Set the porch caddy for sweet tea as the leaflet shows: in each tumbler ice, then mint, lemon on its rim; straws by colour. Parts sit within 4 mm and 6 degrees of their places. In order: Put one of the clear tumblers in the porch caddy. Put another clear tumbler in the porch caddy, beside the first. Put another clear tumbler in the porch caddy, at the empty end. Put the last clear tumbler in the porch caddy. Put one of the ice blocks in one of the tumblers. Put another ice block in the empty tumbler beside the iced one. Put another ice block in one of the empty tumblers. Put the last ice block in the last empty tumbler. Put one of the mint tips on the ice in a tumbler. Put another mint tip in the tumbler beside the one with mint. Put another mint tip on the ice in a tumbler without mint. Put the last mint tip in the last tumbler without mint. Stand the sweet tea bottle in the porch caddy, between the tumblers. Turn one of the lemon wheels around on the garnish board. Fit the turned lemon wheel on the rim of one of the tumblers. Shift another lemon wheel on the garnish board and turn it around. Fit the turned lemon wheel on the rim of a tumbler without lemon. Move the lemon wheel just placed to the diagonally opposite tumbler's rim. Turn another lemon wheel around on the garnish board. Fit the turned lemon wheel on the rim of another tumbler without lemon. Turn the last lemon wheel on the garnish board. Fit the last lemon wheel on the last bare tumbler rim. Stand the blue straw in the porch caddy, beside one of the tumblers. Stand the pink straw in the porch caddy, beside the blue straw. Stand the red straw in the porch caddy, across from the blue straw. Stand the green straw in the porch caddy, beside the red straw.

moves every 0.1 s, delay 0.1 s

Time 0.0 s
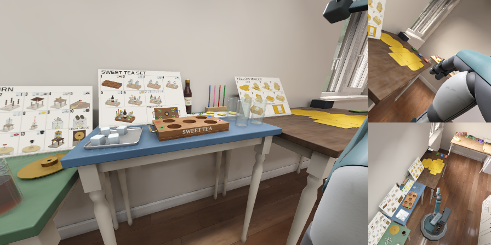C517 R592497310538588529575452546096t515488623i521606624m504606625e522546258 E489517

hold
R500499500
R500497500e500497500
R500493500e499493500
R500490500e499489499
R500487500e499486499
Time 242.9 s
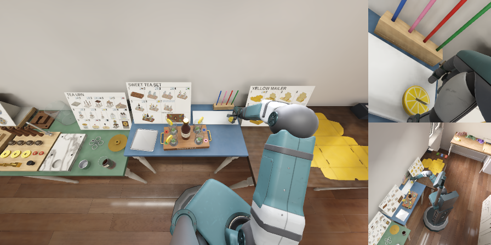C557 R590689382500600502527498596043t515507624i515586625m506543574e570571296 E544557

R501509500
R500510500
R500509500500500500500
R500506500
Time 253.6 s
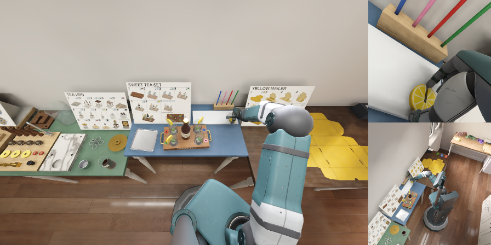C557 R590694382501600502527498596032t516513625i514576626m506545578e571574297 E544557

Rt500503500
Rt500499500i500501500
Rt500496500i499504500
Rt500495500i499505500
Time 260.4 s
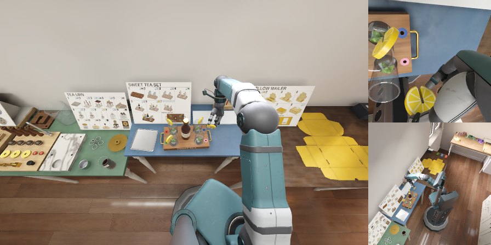C557 R538655343458537417559580506035t515508625i515572626m507544571e550573299 E544557

R480510485483497497500
R491505492491499498500
R498502497
hold
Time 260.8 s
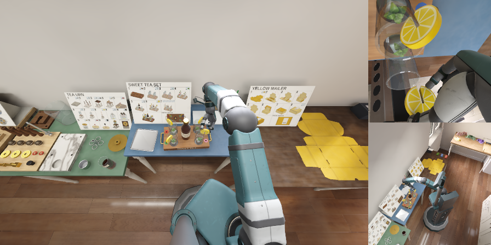C557 R531658337462521410563577491035t515508625i515572626m507544571e543585304 E544557

hold
hold
hold
R502504500499500501500
R503508501498500501500
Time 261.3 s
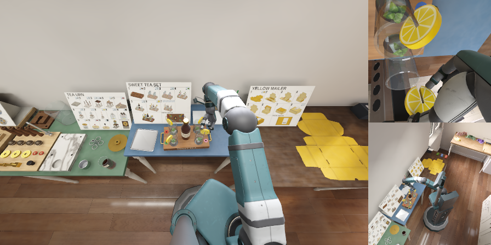C557 R531658337462520410563577491035t515508625i515572626m507544571e543585305 E544557

R503510501
R502510500
R501510500
R501509500
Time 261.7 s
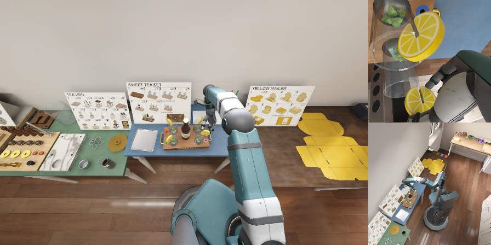C557 R532662338462518409562578490035t515508625i515572626m507544571e544589306 E544557

R500510500
R500510500
R500510500
R500508500
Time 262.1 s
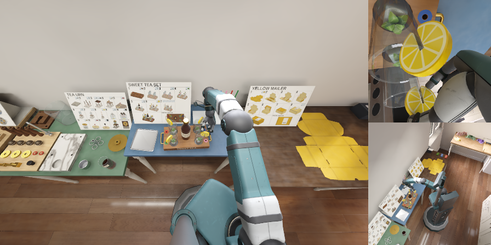C557 R532667338462518409562578490035t515508625i515572626m507544571e544591307 E544557

R500505499
hold
hold
hold
Rt500501500i500498500
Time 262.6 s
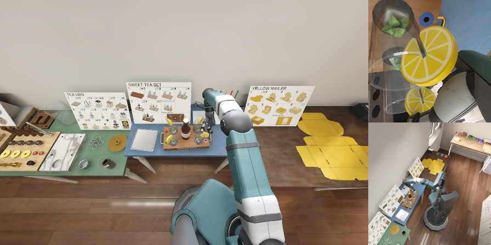C557 R532668337462518409562578490035t515508625i515572626m507544571e543593307 E544557

Rt501500500i500499500
Rt500498500i500502500
Rt500496500i500504500
Rt499492500i500514500m500500501
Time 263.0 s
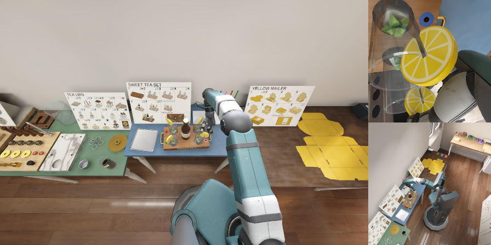C557 R532668337462519409562578490037t515507625i515573626m507544571e543593307 E544557

Rt500496500m500500502
Rt500501500
Rt500507500m500500502
Rt500506500
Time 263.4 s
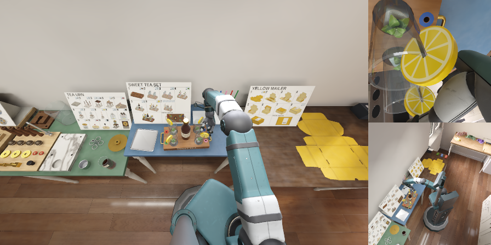C557 R532668337462519409562578490047t515503625i515586626m507544573e543593307 E544557

Ri500500499
hold
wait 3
R501499500502502498500
R502498500506505495500
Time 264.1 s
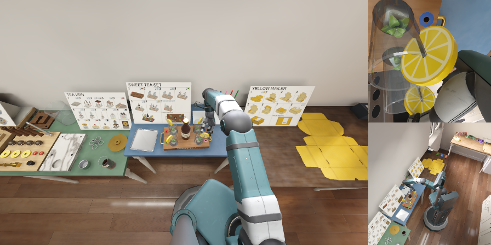C557 R532668337462519409562578490042t515508625i515586625m507544574e543593307 E544557

R502496500511508493500
R502494499514509491500
R502494498514511491500
R501494498514511492500
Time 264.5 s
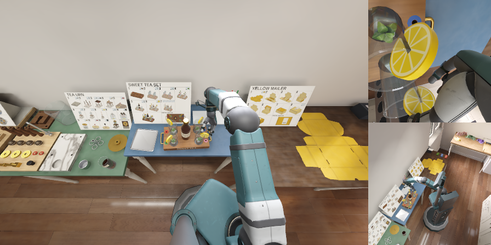C557 R533668338456534417568573494042t515508625i515586625m507544574e544582303 E544557

R501495498515511492500
R500495497515512493500
R500495496514512493500
R499496496514512494500
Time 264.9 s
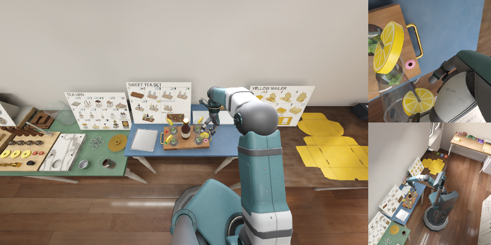C557 R533666338448556435576565496042t515508625i515586625m507544574e546568295 E544557

R499497496514512495500
R499497495513512495500
R499497495513512496500
R498498495513512497500
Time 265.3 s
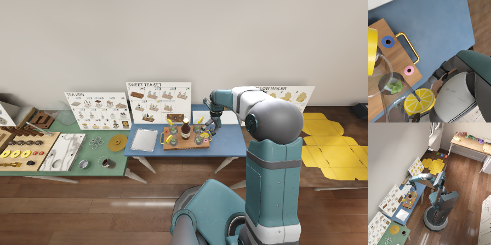C557 R533666337444571457580560494042t515508625i515586625m507544574e546557286 E544557

R498499495513512497500
R498499495513512498500
R498500496513512499500
R498501496513512499500
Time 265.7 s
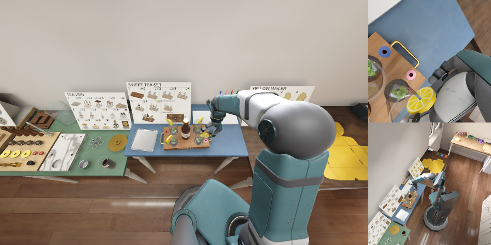C557 R532666336441579482581558491042t515508625i515586625m507544574e546548277 E544557

R498501496511511500500
R498500496509509500500
R499500498507507501500t500503500i500493501
hold
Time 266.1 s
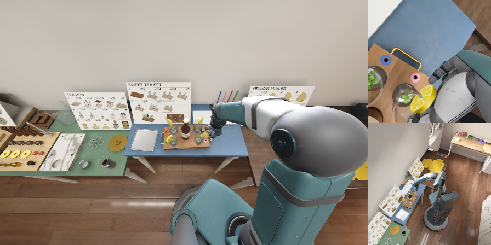C557 R531666335441580505579560488042t515508625i515586625m507544574e546544270 E544557

hold
Rt500503500i500495500
Ri500494500
R500500499t500503500i500498500
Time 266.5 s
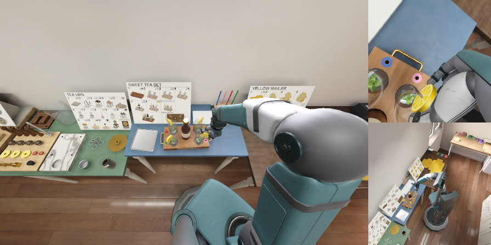C557 R531666335441580509579560488036t515511625i515579626m507544574e546543269 E544557

R500500499500500500500t500504500
Rt501502500i501495499
R500497500t501500500m500500498
R500491500t500501499i500493499m500500497
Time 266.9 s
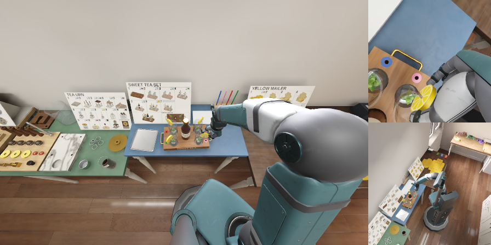C557 R531666335441580509579560488032t515513625i515577626m507544574e546543269 E544557

R500486500i500495500
R500484500i500497500m500500498
R500484500t500503500
R500482500
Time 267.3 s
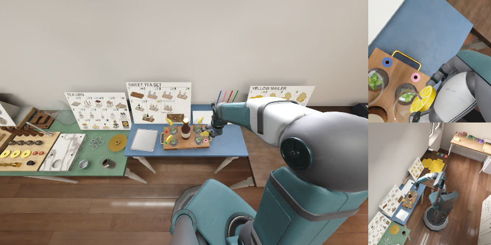C557 R531661335441580509579560488033t515512624i515575626m507544571e546541266 E544557

R500480499500502500500
R499479498500505500500
R498484496500511500500
R498494494499519500500
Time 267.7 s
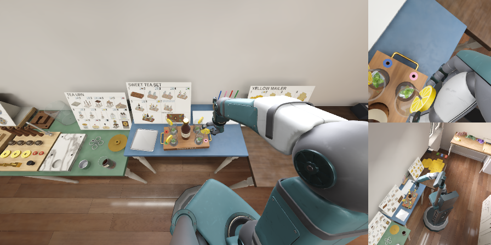C557 R531653335441580512578560485033t515511624i515575626m507544571e547539260 E544557

R497505492499525500500
R495512491500528500500
R495513491500525500500
R497511493500519500500
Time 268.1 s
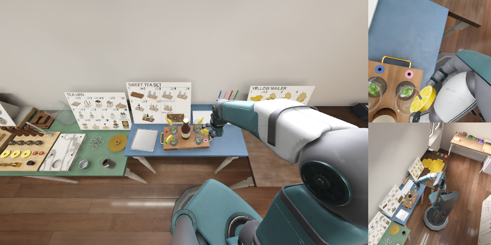C557 R530654332448580530569560460033t515511624i515575626m507544571e546537258 E544557

R499507496500512500500
hold
hold
hold
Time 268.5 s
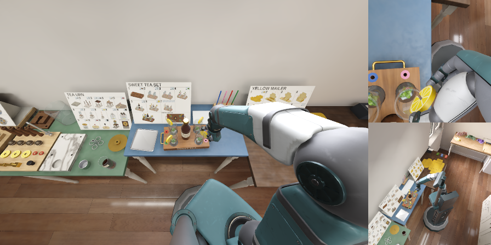C557 R530657331455580540560560447033t515512624i515575626m507544571e545538258 E544557

R502504499499499500500
R503508499498498500500
R503511499498498500500
R501511499
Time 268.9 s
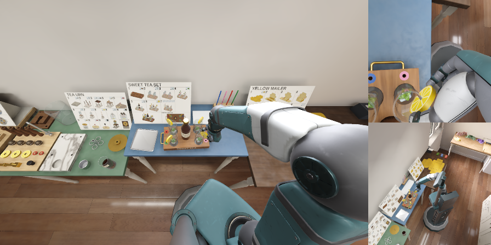C557 R530659331454581538561559447033t515511624i515575626m507544571e545538259 E544557

R500511499
R500511500
R500511500
R500510500
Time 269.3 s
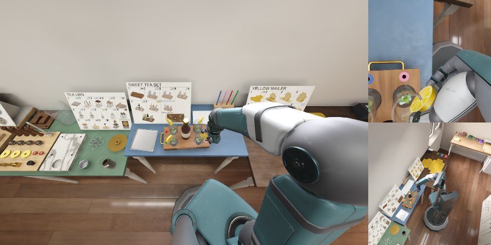C557 R530664330454581537561559447033t515511624i515575626m507544571e544540264 E544557

R500506499
hold
R500500500
hold
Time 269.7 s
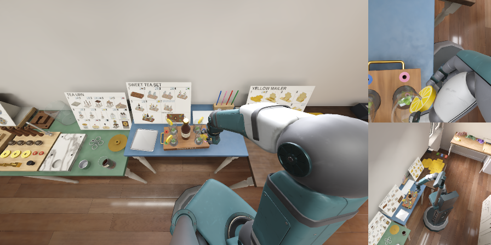C557 R530666330454581537561559447033t515511624i515575626m507544571e544541265 E544557

hold
Rt500501500i500499500
Rt500499500i500501500
Rt500497500i500503500
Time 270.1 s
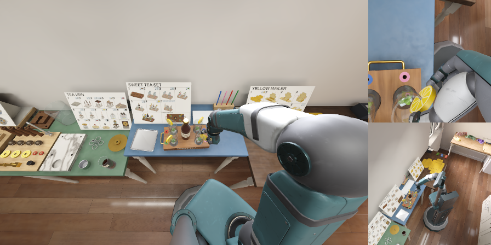C557 R530666330454581537561559447033t515511624i515575626m507544571e544541265 E544557

Rt500494500i500505500
Rt500493500i500511500m500500502
Rt500499500i500508500m500500503
hold
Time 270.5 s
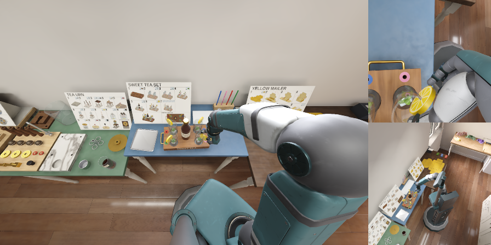C557 R530666330454581537561559447043t515505624i515583626m507544572e544541265 E544557

R501498499
R504490497m500500501
R507481494500501500500
R508477493500502500500
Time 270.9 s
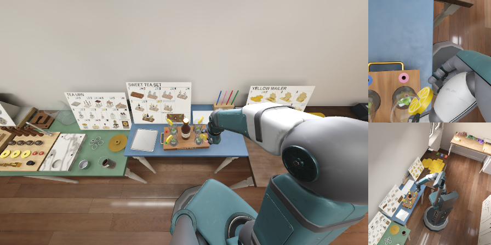C557 R531663329454581537561559447042t515507624i515585626m507544574e545540263 E544557

R507479494500502500500
R504488496
hold
R500499500
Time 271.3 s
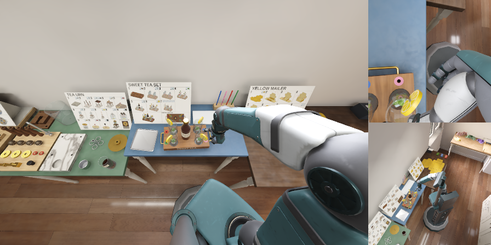C557 R534656327455581538560559446042t515508624i515585626m507544574e547537256 E544557

hold
R500498500
R500492500
R500483500
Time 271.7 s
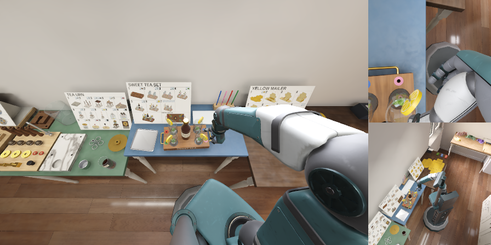C557 R534656327455581538560559446042t515508624i515585626m507544574e547537256 E544557

R500475500
R500471500
R500474500
R500481500
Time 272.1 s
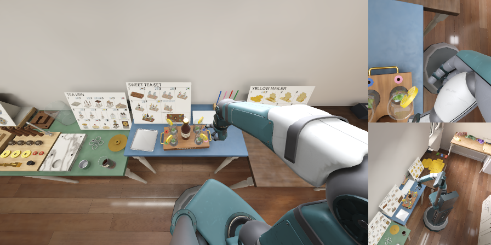C557 R534644327455581538560559446042t515508624i515585626m507544574e548534248 E544557

R500490500
hold
hold
hold
B500500498
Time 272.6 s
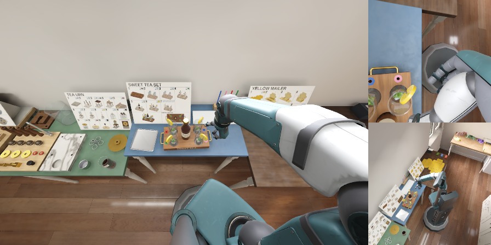C557 R534641327455581538560559446042t515508624i515585626m507544574e548534246 E544557

B498500490
B495500479
R501500500 B492500468
B490500458
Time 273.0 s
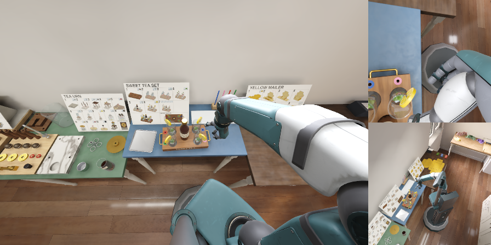C557 R534641327455581538560559446042t515508624i515585626m507544574e548534246 E544557

B488501449
B486501440
R501499499 B484501434
B482501428
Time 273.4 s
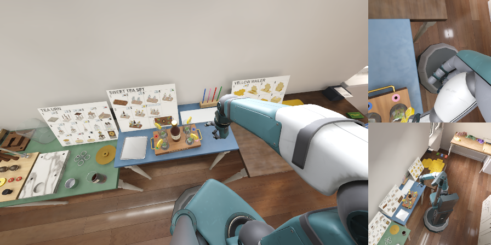C557 R534641328455581538560559446042t515508624i515585626m507544574e548534246 E544557

B481501423
R500500500 B481501421
B481502418
R500500500500501500500 B481502418
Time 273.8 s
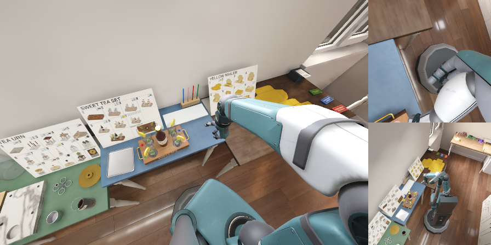C557 R534641327455581538560559446042t515508624i515585626m507544574e548534245 E544557

B481502421
R500500500 B482501425
B483501430
B484501435
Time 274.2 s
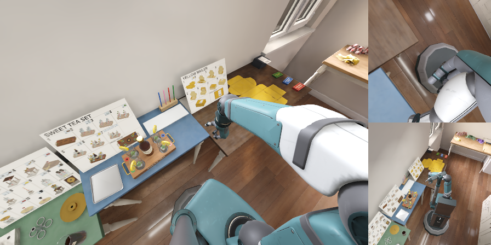C557 R534641328456581539560559445042t515508624i515585626m507544574e548534246 E544557

B486501442
B489501451
R499500500 B491501461
B493501471
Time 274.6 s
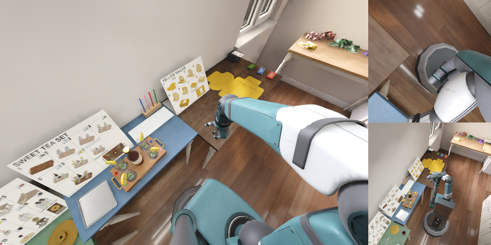C557 R534641328456581539560559445042t515508624i515585626m507544574e548534247 E544557

R499500500500499500500 B496501482
hold
B506500498
R500500500 B517500500
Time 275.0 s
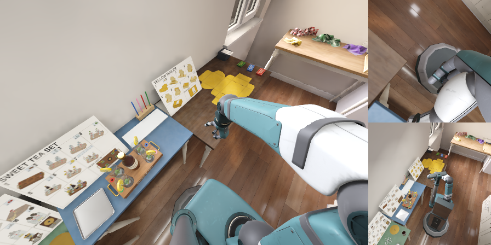C557 R534641328455581538560559446042t515508624i515585626m507544574e548534247 E544557

B529500499
B540500498
B550500498
B558500499
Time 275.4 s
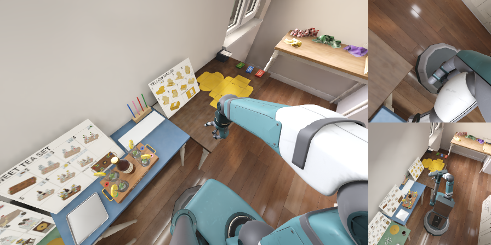C557 R534641328455581538560559446042t515508624i515585626m507544574e548534247 E544557

B563500499
B566500499
B567500500
B565500500
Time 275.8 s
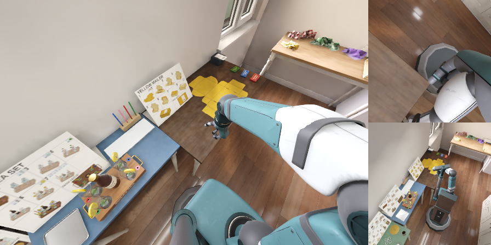C557 R534641328455581538560559446042t515508624i515585626m507544574e548534247 E544557

R500500500 B561500500
B554500501
B546500501
B536500500
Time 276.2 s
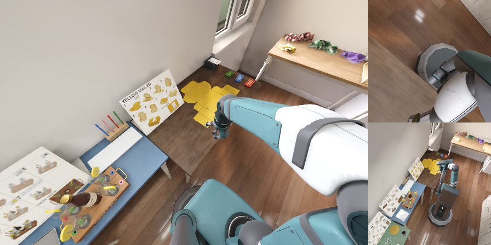C557 R534641327455581538560559446042t515508624i515585626m507544574e548534246 E544557

B525500500
B512500500
B503500504
B499500512
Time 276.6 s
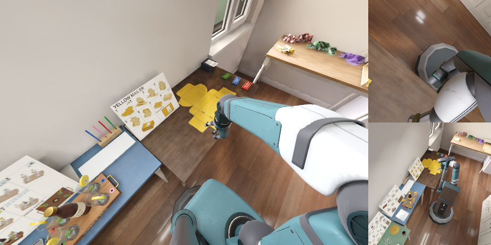C557 R533641327455581538560559446042t515508624i515585626m507544574e547534246 E544557

B499500523
B500500533
R499500500 B501500542
B500500550
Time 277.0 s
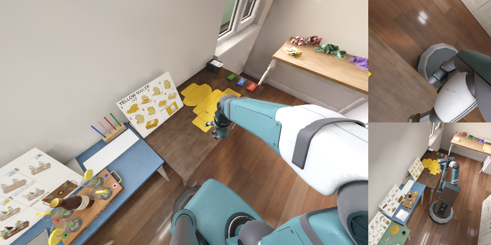C557 R534641327455581538560559446042t515508624i515585626m507544574e548534246 E544557

B500500557
B500500563
B501500570
R500500500 B500500574
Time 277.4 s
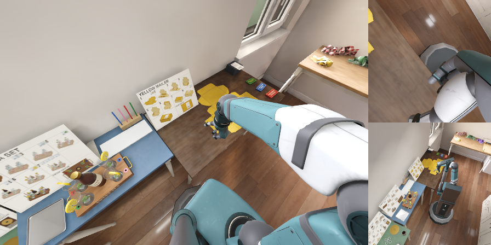C557 R533641328455581538560559446042t515508624i515585626m507544574e548534247 E544557

B500500578
B500500581
B501500583
R500500500 B501500583
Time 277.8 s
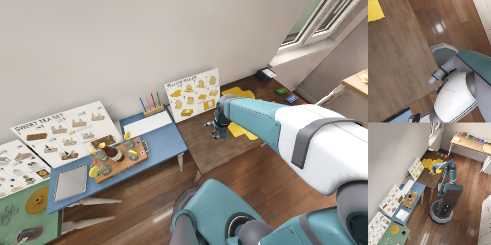C557 R533641328455581538560559446042t515508624i515585626m507544574e548534247 E544557

B500500582
B500500580
B500500576
B501500572
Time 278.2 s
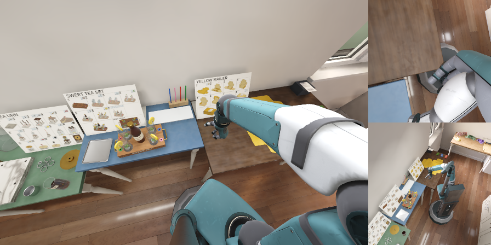C557 R533641328455581538560559446042t515508624i515585626m507544574e548534247 E544557

B501500567
B500500560
B500500552
B500500543
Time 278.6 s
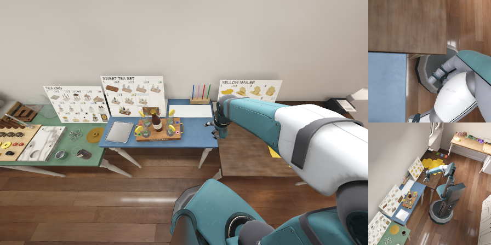C557 R533641327455581538560559446042t515508624i515585626m507544574e548534246 E544557

R501500500 B500500534
R502500500 B500500525
B500500516
hold
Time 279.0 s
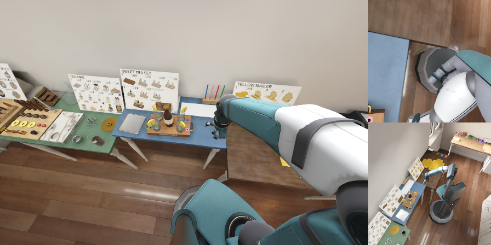C557 R534641328455581538560559446042t515508624i515585626m507544574e548534247 E544557

hold
hold
R501488501500499500500t500507500i500495500 B500500500
R501475504501496500500t500512500i500490500
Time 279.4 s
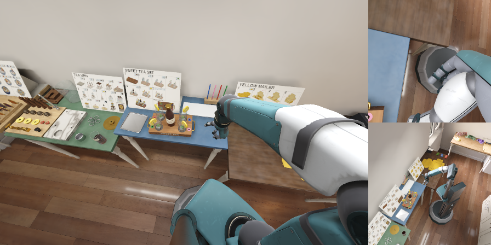C557 R534641327455581538560559446042t515508624i515585626m507544574e548534247 E544557

R503463513504488501500t500512500i500489500
R506457523507479501500t500510500i500488500
R508458532509471500500t500509500i500493500
R509464537511466498500t500507500i500493500
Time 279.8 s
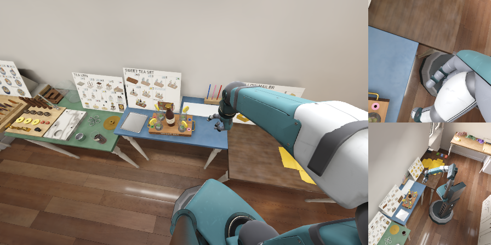C557 R535627333449579534568562460024t515520624i515574626m507544574e549533242 E544557

R508470540512464496500t501500500i501495499
R508475542512464494500t501500500i501494499m500500498
R507481543512464493500t500501500i500497500m499500500
R506487543512464491500t500503500i500498500m500500499
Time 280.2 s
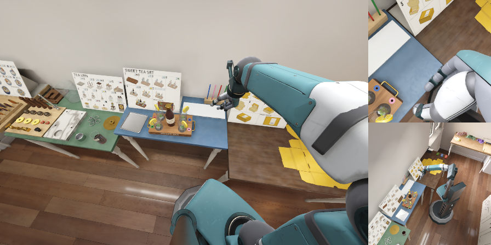C557 R538613349439578517579560509016t515524624i516566625m507544574e550534248 E544557

R505493543512464489500i500501500m500500501
R505497544512465488500i500501500m500500501
R505502545512465487500
R504506545511466486500
